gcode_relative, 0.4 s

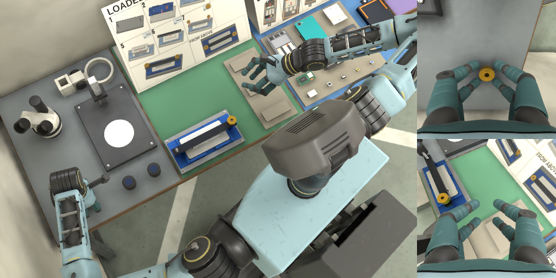R 382 -233 913, 50 50 -71, 71 -70 0, 22, tips 18 -19 131, 19 19 131, -19 19 131, -19 -19 131. L 461 342 818, 0 0 -100, -97 25 0, 23, tips 19 19 131, 19 -19 131, -19 -19 131, -19 19 131. Base. Camera 24 297 2151, 24 -24 -94, -69 -72 1

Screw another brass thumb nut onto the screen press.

T1 G91 G1 X0.0 Y0.0 Z0.0 A0.0 B0.0 C0.0 S21.6
T2 G91 G1 X0.0 Y0.0 Z0.0 A0.0 B0.0 C0.0 S12.8
T2 M100 (thumb) 0.0 -5.0 0.0
T2 M100 (index) 0.0 4.7 0.1
T2 M100 (middle) 0.0 5.3 0.0
T2 M100 (ring) 0.0 -5.0 -0.1
